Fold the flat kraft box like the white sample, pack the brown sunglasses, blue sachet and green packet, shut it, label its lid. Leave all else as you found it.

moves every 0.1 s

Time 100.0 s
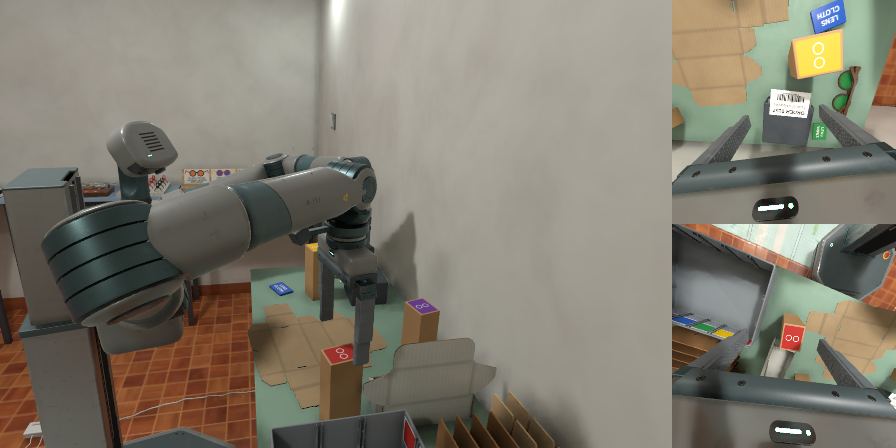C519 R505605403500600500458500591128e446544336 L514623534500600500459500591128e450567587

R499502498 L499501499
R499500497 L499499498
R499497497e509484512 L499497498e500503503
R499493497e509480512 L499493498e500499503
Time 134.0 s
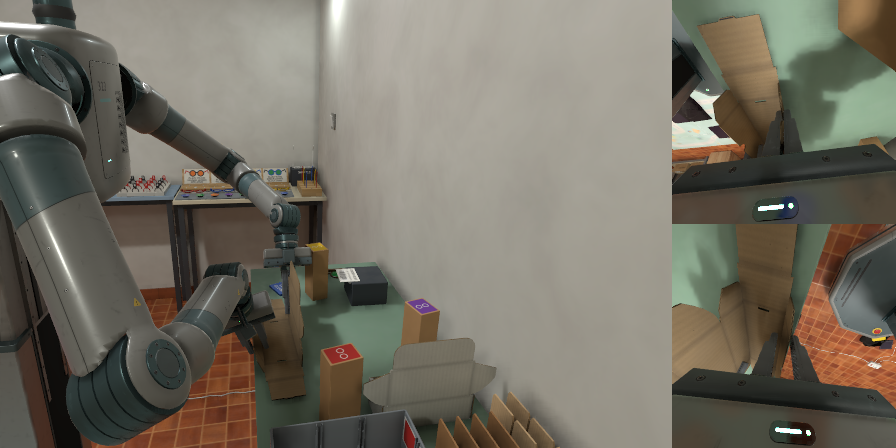C519 R457651461512587547407526475025e444584340 L472648496510587452597502524002e410564584

R507501483499500507500
R513501467497501512520
R520500456497501515500
R521501453497500515522
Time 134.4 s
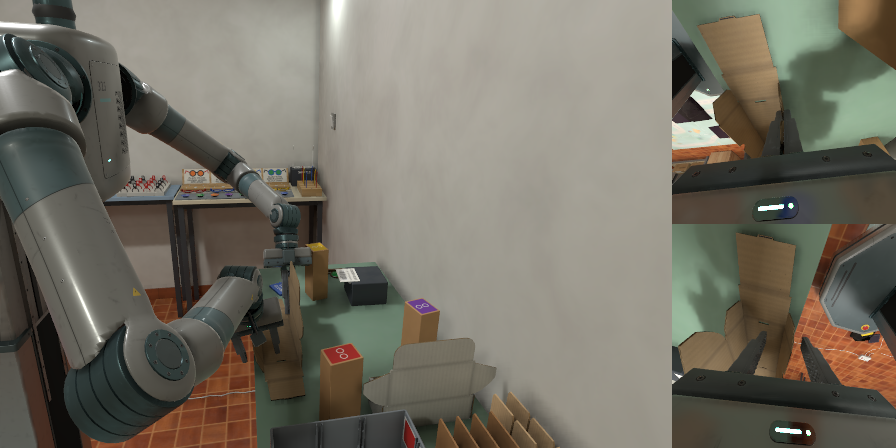C519 R461651452502589545404515475064e448577335 L472648495510587452597502524002e410564584

R523501456498500513500
R523502462498500511525
R522503476
R520503490499500504513
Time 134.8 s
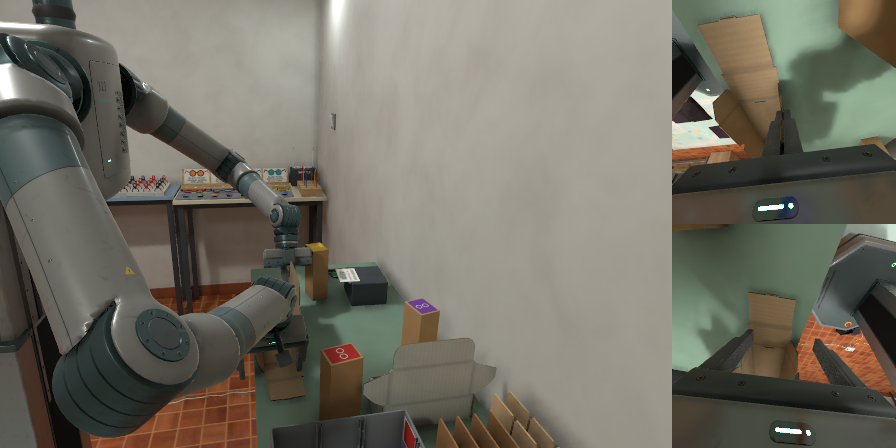C519 R469651439490590543403501475111e452568328 L472648495510587452597502524002e410564584

R516503499
R512503502
R507502501
hold
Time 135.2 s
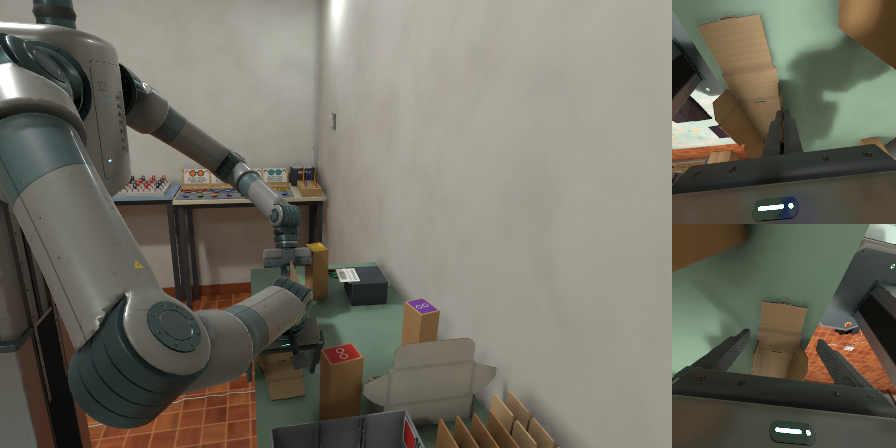C519 R474652439488590543403499475124e454567330 L472648495510587452597502524002e410564584

hold
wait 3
L498501498
L498502499
hold
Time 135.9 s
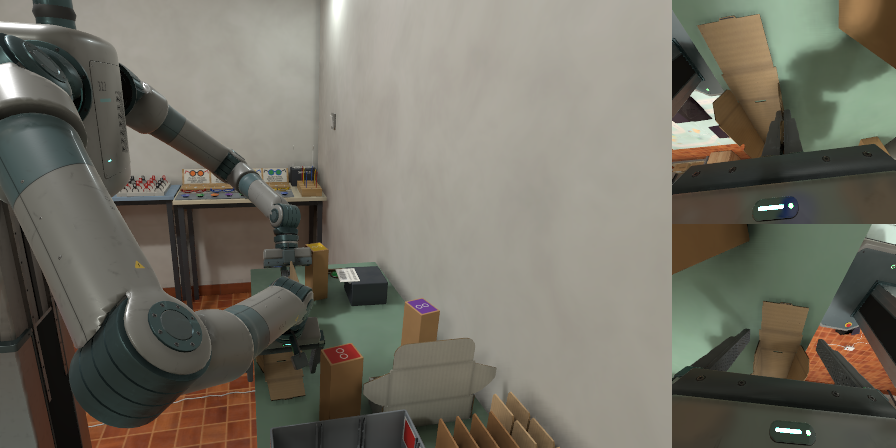C519 R474652439489590543403499475124e454567330 L472648495510587452597502524002e410564584

hold
L498501498
hold
hold
R499503506500500500492
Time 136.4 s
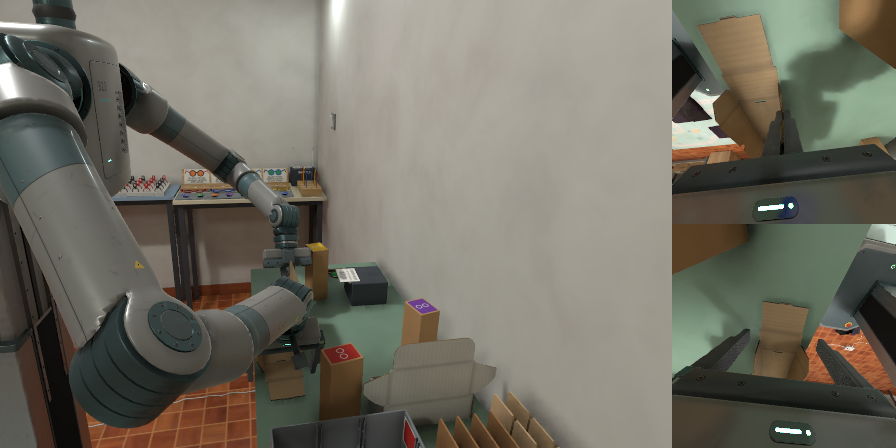C519 R474652440489590543403499475124e454568330 L472648495510587452597502524002e410564584

R497504513500501500480
R496505516
R496504513500500499487
R497502508
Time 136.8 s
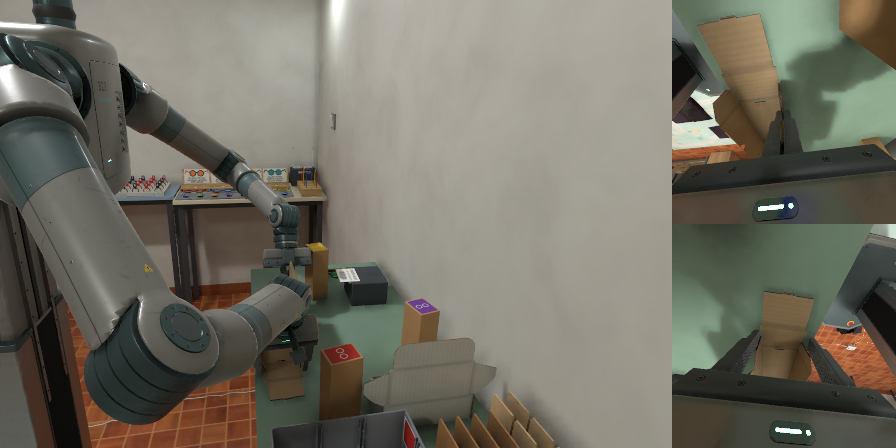C519 R473653445489590542403500476091e455570333 L472648496510587452597502524002e410564584

R498501504501500500483
R499501503
R499501503500500500490
R498501506500500500490
